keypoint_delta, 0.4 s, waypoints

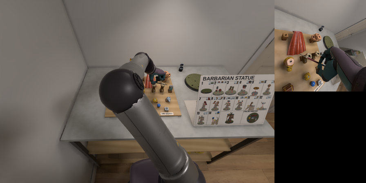R 124 548 555, 14 97 -17, 74 1 67, 0, tips 18 37 106, 20 53 108, 6 44 68, -10 41 61, -21 40 55. Base. Camera 678, 0 75 66, 100 0 0

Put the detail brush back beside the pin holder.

R476530626472506536457506547t500503498i500497498m500500500r500500501l500500500 B500500500
